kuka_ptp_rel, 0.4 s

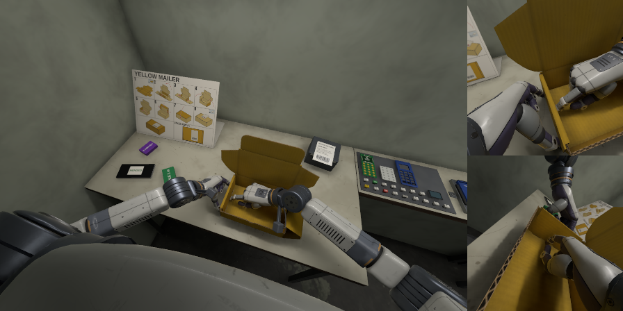R joints 31 26 -68 95 65 -41 -35, 407 60 854, 2 22 -98, 12 97 22, 0, tips 33 78 95, 29 113 119, 5 40 64, -10 37 58, -22 37 55. L joints -7 45 -31 121 22 -43 57, 403 149 885, 0 -46 -89, -100 0 0, 65, tips 13 9 122, 16 -97 126, 6 -44 74, -10 -40 66, -21 -39 60. Torso joints 829. Head 18 52. Camera 121 23 1534, 58 19 -79, 31 -95 0

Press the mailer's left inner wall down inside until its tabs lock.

R: PTP_REL {A1 0.01, A2 -0.01, A3 0.01, A4 -0.05, A5 0.05, A6 -0.01, A7 -0.05}
R: SET_index({index_x -0.3, index_y -4.3, index_z 3.7})
L: GRIP(63.0)
L: SET_index({index_x 0.5, index_y -3.1, index_z -0.8})
